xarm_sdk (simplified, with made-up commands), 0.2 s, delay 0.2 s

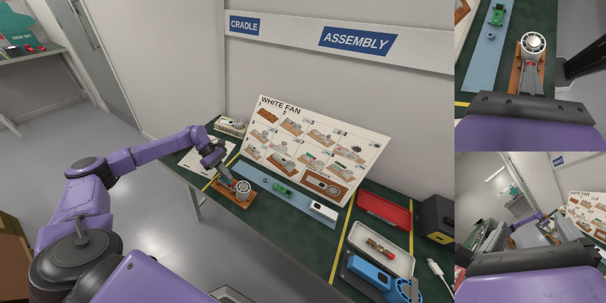R 290 -190 1429, 47 88 -7, 81 -47 -36, 94. L 488 209 983, -14 -73 -67, -98 20 -2, 0. Base. Camera 121 35 1544, 63 30 -71, 44 -90 0
right.set_servo_cartesian([289.7, -189.8, 1429.4, -101.0, -68.7, -18.1])
right.set_gripper_position(850)
left.set_servo_cartesian([488.3, 208.8, 983.2, -178.4, -47.9, -102.9])
left.set_gripper_position(0)
base.move(0.0, 0.0, 0.0)

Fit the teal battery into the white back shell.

right.set_servo_cartesian([291.0, -189.6, 1429.0, -101.1, -68.7, -18.1])
left.set_servo_cartesian([488.1, 208.7, 963.4, -178.9, -47.7, -102.5])
left.set_gripper_position(3)
